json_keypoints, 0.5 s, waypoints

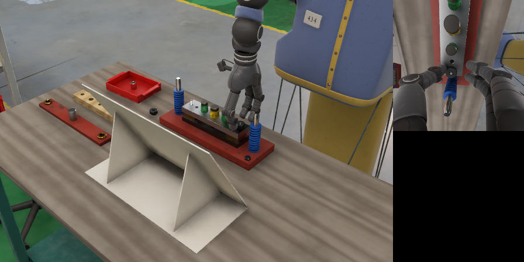R 529 -23 951, 0 0 -100, -100 -4 0, 42, tips 0 -39 178, 15 26 178, -15 26 178. Camera 1372 625 1651, -58 -57 -58, -70 72 -1
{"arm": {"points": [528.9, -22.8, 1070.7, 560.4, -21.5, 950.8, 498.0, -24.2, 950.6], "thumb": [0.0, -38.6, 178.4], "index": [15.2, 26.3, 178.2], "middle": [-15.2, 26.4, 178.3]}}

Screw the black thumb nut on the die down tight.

{"arm": {"points": [561.8, -16.5, 1070.7, 585.9, -12.5, 950.6, 537.3, -21.1, 950.8], "thumb": [0.0, -26.8, 176.7], "index": [15.2, 25.9, 178.2], "middle": [-15.2, 26.5, 178.8]}}
